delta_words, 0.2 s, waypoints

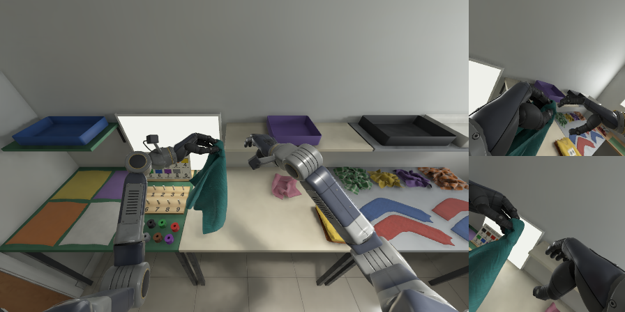R 60 393 471, -28 87 40, -23 -46 86, 73, tips 15 3 124, 21 91 125, 4 91 125, -13 91 122, -27 91 109. L -64 357 462, 96 28 -3, -10 23 -97, 0, tips 17 -47 121, 22 -61 126, 4 -59 124, -12 -55 122, -28 -57 109. Base. Head 0 40. Camera 1662, 0 64 76, 100 0 0

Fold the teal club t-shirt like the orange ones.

R right 19 down 5 near 5 tipnear 3 ccw 1 tipleft 1 open 5t500498500i500502500m500503500r500503500l500503499 L right 2 up 8 near 1 tipaway 2 ccw 1 tipleft 3t501482491i498517494m500505498r500499500l500500500 B500500500
